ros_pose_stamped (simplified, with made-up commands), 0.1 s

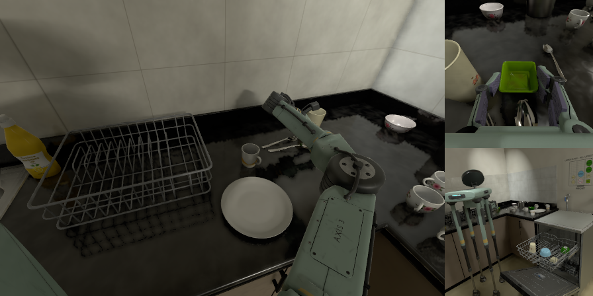R 952 32 908, 43 -72 -54, -86 -51 0, 67. Base. Head 32 39. Camera 229 45 1341, 66 41 -63, 52 -85 0
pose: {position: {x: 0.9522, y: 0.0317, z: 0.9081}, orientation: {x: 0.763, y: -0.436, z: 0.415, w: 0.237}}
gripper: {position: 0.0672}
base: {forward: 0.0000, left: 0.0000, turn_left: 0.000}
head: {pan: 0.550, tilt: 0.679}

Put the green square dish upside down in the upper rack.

pose: {position: {x: 0.9522, y: 0.0317, z: 0.9314}, orientation: {x: 0.763, y: -0.436, z: 0.414, w: 0.237}}
gripper: {position: 0.0640}
